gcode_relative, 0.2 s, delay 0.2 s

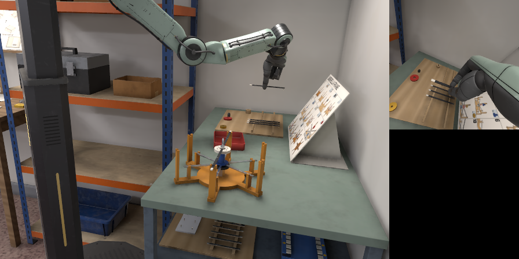R 759 -81 213, -6 19 -98, 78 62 7, 0, tips 19 46 148, 22 67 150, 8 54 76, -14 51 67. Base. Camera -207 -1142 470, 47 82 -32, 87 -49 3

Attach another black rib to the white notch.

G91 G1 X0.1 Y-0.1 Z17.9
M100 (thumb) 1.1 0.0 0.0
